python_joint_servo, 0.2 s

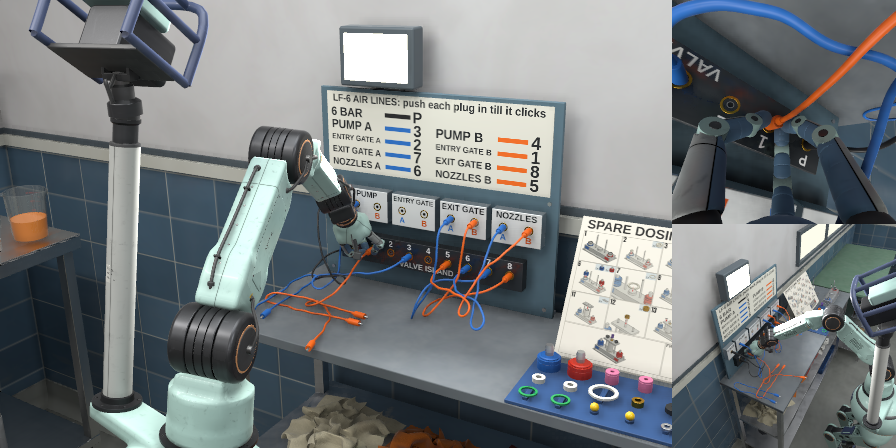R joints -26 34 82 -30 17 -58, 650 297 964, 62 19 -76, -31 95 -1, 7, tips 0 -24 144, 4 2 146, -7 0 147. Torso joints 230. Base. Camera -728 -995 1677, 67 67 -32, 70 -71 -3
arm.servo_j([-0.453, 0.588, 1.439, -0.525, 0.298, -1.013])
arm.gripper.move(0.007)
arm.move_thumb(0.000, -0.024, 0.144)
arm.move_index(0.004, 0.002, 0.146)
arm.move_middle(-0.007, 0.000, 0.147)
torso.move(0.230)
base.move(0.000, 0.000, 0.000)

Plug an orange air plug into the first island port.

arm.servo_j([-0.452, 0.587, 1.442, -0.523, 0.299, -1.013])
arm.gripper.move(0.021)
arm.move_thumb(0.000, -0.042, 0.143)
arm.move_index(0.005, 0.003, 0.146)
arm.move_middle(-0.007, 0.004, 0.146)
